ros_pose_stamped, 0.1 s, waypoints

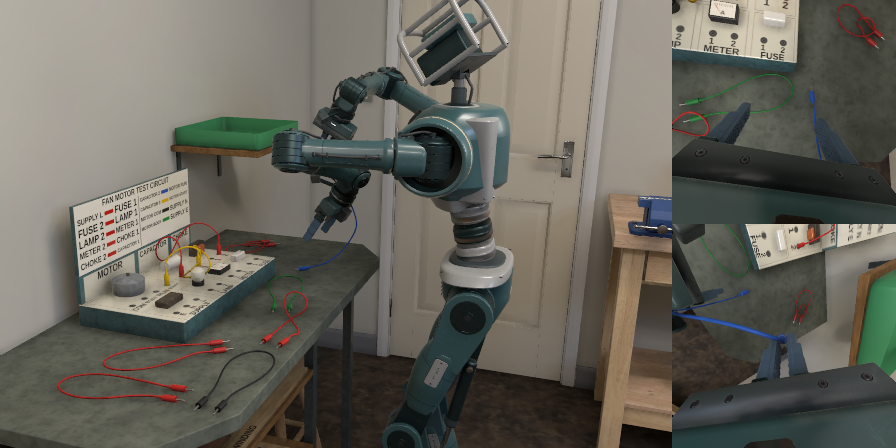R 423 -90 353, 49 -14 -86, 87 -2 49, 11. L 391 26 156, 55 -8 -83, -15 -99 0, 90. Base. Camera -245 1780 701, 30 -91 -27, -95 -32 1
right_pose: {position: {x: 0.4231, y: -0.0898, z: 0.3527}, orientation: {x: 0.700, y: 0.665, z: 0.134, w: 0.224}}
right_gripper: {position: 0.0111}
left_pose: {position: {x: 0.3911, y: 0.0258, z: 0.1556}, orientation: {x: 0.955, y: -0.075, z: 0.287, w: 0.020}}
left_gripper: {position: 0.0899}
base: {forward: 0.0000, left: 0.0000, turn_left: 0.000}

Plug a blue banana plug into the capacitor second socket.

right_pose: {position: {x: 0.4235, y: -0.0903, z: 0.3616}, orientation: {x: 0.752, y: 0.601, z: 0.145, w: 0.227}}
right_gripper: {position: 0.0003}
left_pose: {position: {x: 0.3879, y: 0.0174, z: 0.1517}, orientation: {x: 0.960, y: -0.072, z: 0.269, w: 0.020}}
base: {forward: -0.0002, left: -0.0004, turn_left: 0.000}
